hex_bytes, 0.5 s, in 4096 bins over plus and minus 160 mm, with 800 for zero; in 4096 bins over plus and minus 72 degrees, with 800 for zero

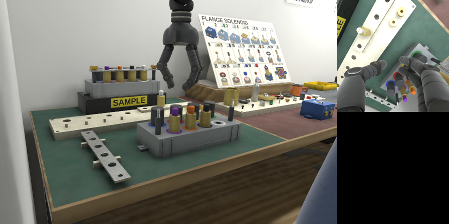R 39 124 753, 2 100 -2, 91 -3 -42, 32, tips 0 -28 176, 15 27 178, -15 26 178. Base. Camera 268, 1 28 96, 100 -4 0

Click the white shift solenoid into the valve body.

B7039B8AF82180085ECB9800800800800800800800800800800800800
